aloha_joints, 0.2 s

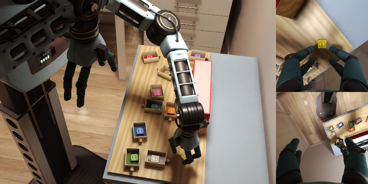R joints 131 38 -92 113 129 -98 -12, 336 -94 1312, 0 0 -100, 0 100 0, 112, tips 19 -66 131, 19 66 131, -19 66 131, -19 -66 131. L joints 64 20 -91 64 -109 71 25, 522 108 869, 0 0 -100, 92 -39 0, 37, tips 19 27 131, 19 -27 132, -19 -27 131, -19 27 131. Torso joints 831. Base. Camera 718 -492 1873, -36 56 -74, 85 53 -1
[1.110, 0.344, -1.586, 1.122, -1.903, 1.231, 0.436, 0.33, 0.019, 0.027, 0.131, 0.019, -0.027, 0.132, -0.019, -0.027, 0.131, -0.019, 0.027, 0.131, 2.295, 0.656, -1.611, 1.972, 2.259, -1.709, -0.217, 1.00, 0.019, -0.066, 0.131, 0.019, 0.066, 0.131, -0.019, 0.066, 0.131, -0.019, -0.066, 0.131, 0.831, 0.000, 0.000, 0.000]

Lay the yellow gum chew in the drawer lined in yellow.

[1.077, 0.308, -1.594, 1.045, -1.910, 1.190, 0.407, 0.33, 0.019, 0.027, 0.131, 0.019, -0.027, 0.132, -0.019, -0.027, 0.131, -0.019, 0.027, 0.131, 2.295, 0.656, -1.612, 1.972, 2.259, -1.709, -0.217, 1.00, 0.019, -0.066, 0.131, 0.019, 0.066, 0.131, -0.019, 0.066, 0.131, -0.019, -0.066, 0.131, 0.831, 0.000, 0.000, 0.000]
